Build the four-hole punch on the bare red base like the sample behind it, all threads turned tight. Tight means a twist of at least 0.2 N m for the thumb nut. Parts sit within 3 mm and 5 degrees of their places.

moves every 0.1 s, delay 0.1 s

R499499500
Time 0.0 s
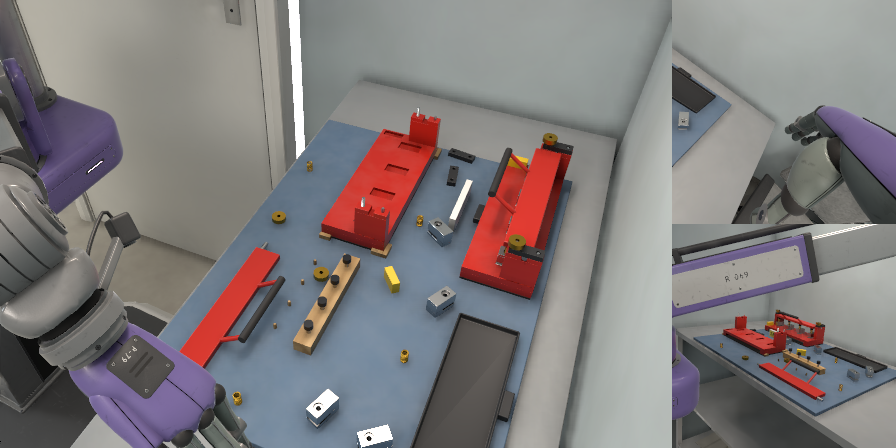C544 R471628316500600500589500455093t515490622i521603619m504605623r487605619l472601598e431586345

R499500501
Re500501500
Re500500500
Re499498500
Re500499500
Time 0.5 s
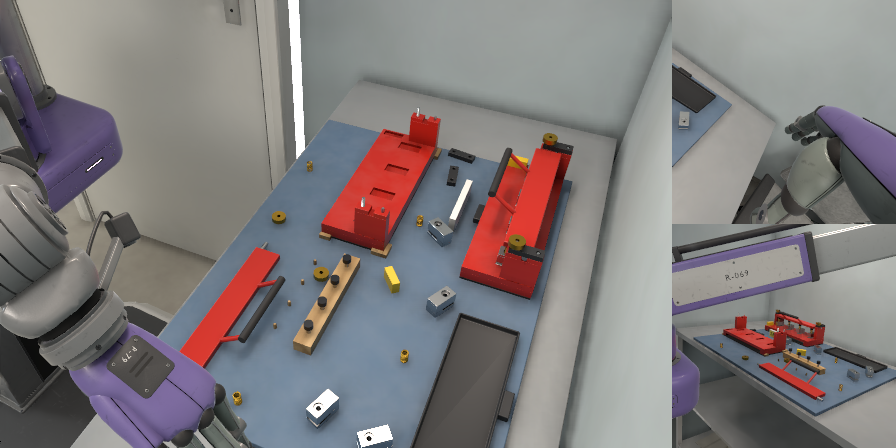C544 R470628316500600500589500455093t515490622i521603619m504605623r487605619l472601598e431586345

Re500499500
Re500498501
Re499497501
Re500498500
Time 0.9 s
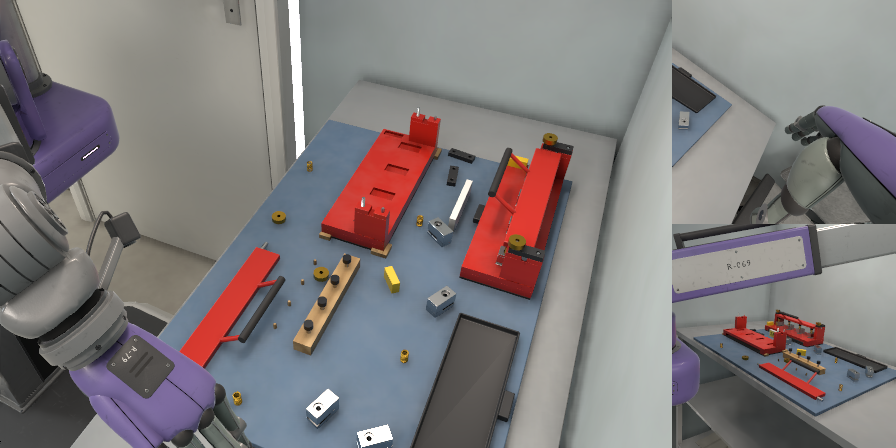C544 R470628316500600500589500455093t515490622i521603619m504605623r487605619l472601598e431585345

Re500497500
R499499500e500497501
Re499497501
Re500498501
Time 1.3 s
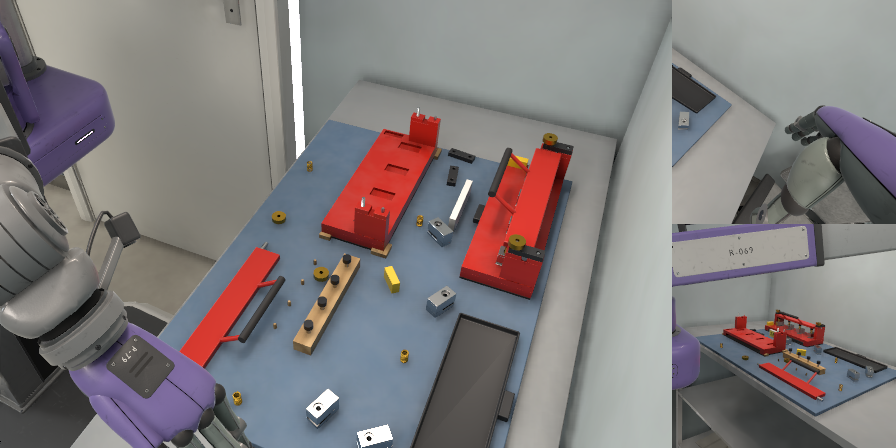C544 R471628316500600500589500455093t515490622i521603619m504605623r487605619l472602598e430584345

R500498500
hold
hold
hold
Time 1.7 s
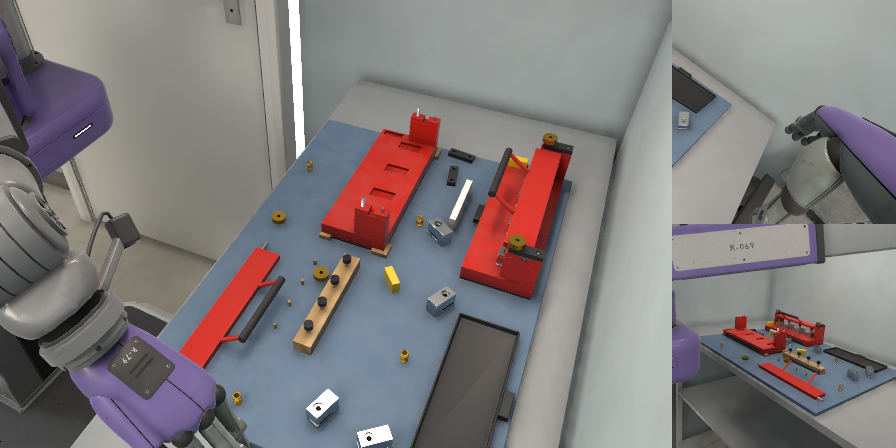C544 R471628316500600500589500455093t515490622i521603619m504605623r487605619l472602598e431584345

hold
R499499501i499500500m500491501r500497501
Ri497500500m500472498r500478503l501490505
Ri495500500m501447483r501450493l503466506
Rm502445468r503435467l507442491
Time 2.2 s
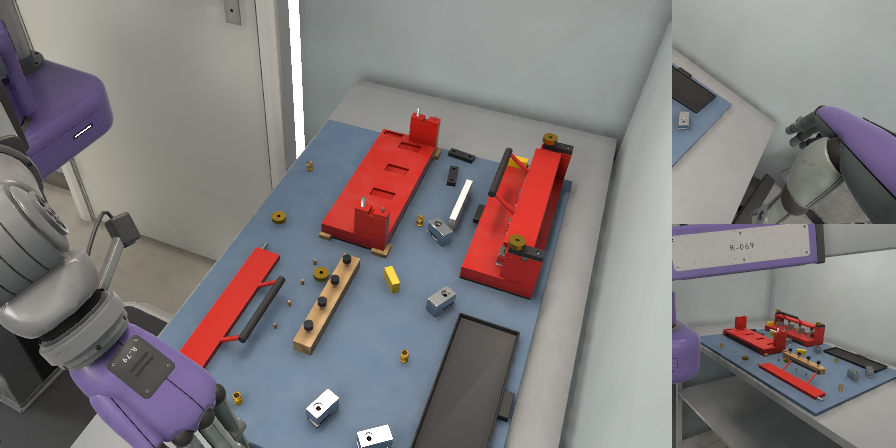C544 R471628316500600500589500455089t515490622i519603619m504586623r487591622l472596602e430584346

Ri497500500m502462468r503453460l508446473
Rr502477467l505468472
Rm501495491r501494485l504487478
Rr501498494l503496490
